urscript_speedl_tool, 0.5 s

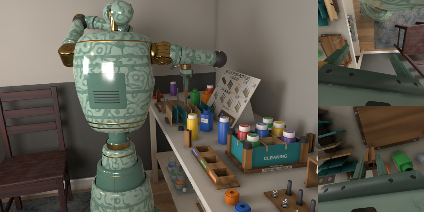R 159 369 1739, 0 100 0, -17 0 99, 25. L -195 206 1639, 0 100 0, -100 0 9, 110. Base. Camera 1325, -1 27 96, 100 4 0

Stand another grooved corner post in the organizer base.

speedl(in_tool([-0.001, 0.000, 0.131, 0.00, 0.00, -0.02]), a=5) # right
rq_move(255) # right
speedl(in_tool([0.000, 0.000, 0.000, 0.00, 0.00, 0.00]), a=5) # left
rq_move(0) # left
set_base([0.000, 0.000, 0.000])
